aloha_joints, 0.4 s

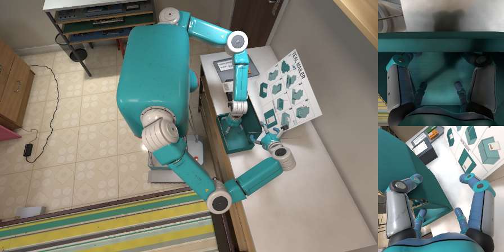R joints 37 39 -26 89 96 -77 101, 480 -152 181, -1 79 -61, 35 -57 -74, 93, tips 0 -53 123, 53 0 123, 0 53 123, -54 0 123. L joints 87 5 -109 78 91 -54 -33, 365 -37 15, 0 0 -100, 55 84 -1, 93, tips 0 53 123, 54 0 123, 0 -53 123, -52 0 123. Torso joints 495. Base. Camera 135 -542 1014, -1 46 -89, 100 0 -1
[1.526, 0.094, -1.910, 1.369, 1.581, -0.934, -0.567, 0.74, 0.000, 0.053, 0.123, 0.054, 0.000, 0.123, 0.000, -0.053, 0.123, -0.052, 0.000, 0.123, 0.644, 0.686, -0.451, 1.559, 1.673, -1.342, 1.766, 0.73, 0.000, -0.053, 0.123, 0.053, 0.000, 0.123, 0.000, 0.053, 0.123, -0.054, 0.000, 0.123, 0.495, 0.000, 0.000, 0.000]

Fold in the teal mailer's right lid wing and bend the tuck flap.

[1.504, 0.084, -1.923, 1.345, 1.576, -0.925, -0.579, 0.74, 0.000, 0.053, 0.123, 0.051, 0.000, 0.124, 0.000, -0.054, 0.123, -0.058, 0.000, 0.124, 0.840, 0.558, -0.520, 1.339, 1.683, -1.442, 1.478, 0.73, 0.000, -0.052, 0.123, 0.052, 0.000, 0.123, 0.000, 0.053, 0.123, -0.055, 0.000, 0.123, 0.494, 0.000, 0.000, 0.000]
